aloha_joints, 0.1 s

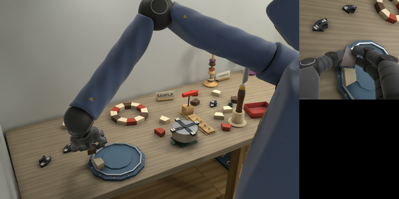R joints 118 -20 -130 87 -79 14 -48, 767 128 909, 34 -51 -79, -63 -75 21, 22, tips 0 -24 176, 15 17 176, -15 25 179. Torso joints 622. Base. Camera 5 887 1717, 46 -74 -49, -85 -53 0
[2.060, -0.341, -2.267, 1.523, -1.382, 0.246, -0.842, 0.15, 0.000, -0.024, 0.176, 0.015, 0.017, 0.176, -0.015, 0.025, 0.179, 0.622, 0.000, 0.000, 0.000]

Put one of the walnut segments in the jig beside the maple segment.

[2.048, -0.345, -2.287, 1.511, -1.398, 0.300, -0.784, 0.05, 0.000, -0.018, 0.175, 0.015, 0.017, 0.177, -0.015, 0.015, 0.176, 0.621, 0.000, 0.000, 0.000]
